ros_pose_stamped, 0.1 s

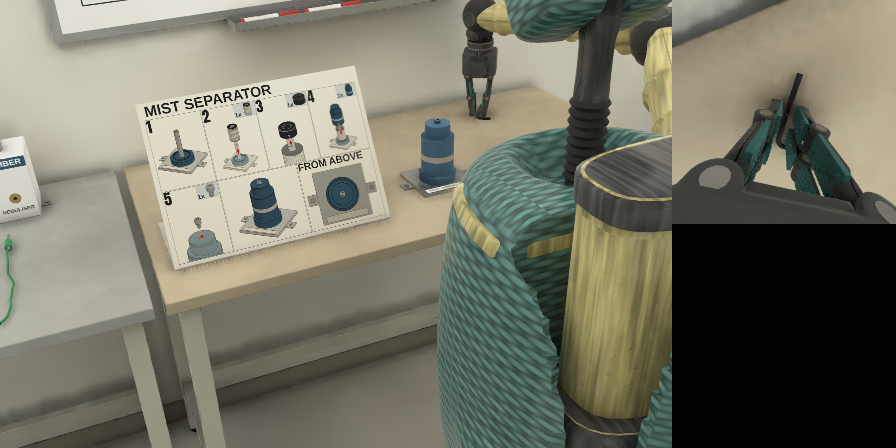R 965 -401 22, 3 -3 -100, -58 -82 0, 16. Base. Camera -585 515 700, 83 -27 -49, -35 -94 -6
pose: {position: {x: 0.9650, y: -0.4011, z: 0.0222}, orientation: {x: 0.953, y: -0.302, z: 0.017, w: 0.008}}
gripper: {position: 0.0163}
base: {forward: 0.0000, left: 0.0000, turn_left: 0.000}

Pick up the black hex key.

pose: {position: {x: 0.9655, y: -0.4007, z: 0.0166}, orientation: {x: 0.953, y: -0.301, z: 0.003, w: 0.005}}
base: {forward: 0.0001, left: 0.0001, turn_left: 0.000}
